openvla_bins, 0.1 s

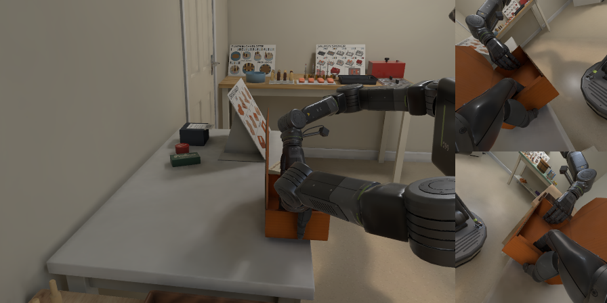R 216 123 1106, 1 96 28, -6 28 -96, 4, tips 16 31 124, 22 50 125, 3 49 126, -13 49 122, -27 49 110. L 182 202 898, 3 91 41, -20 41 -89, 4, tips 16 -38 123, 21 -57 124, 4 -57 124, -12 -57 121, -28 -58 109. Base. Camera 1330, -1 -94 -35

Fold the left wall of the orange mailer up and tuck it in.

118 128 129 128 128 128 0 128 128 128 128 128 128 128 128 128 128 128 128 128 128 128 117 128 130 129 130 128 0 128 128 128 128 128 128 128 128 128 128 128 128 128 128 128 128 128 128
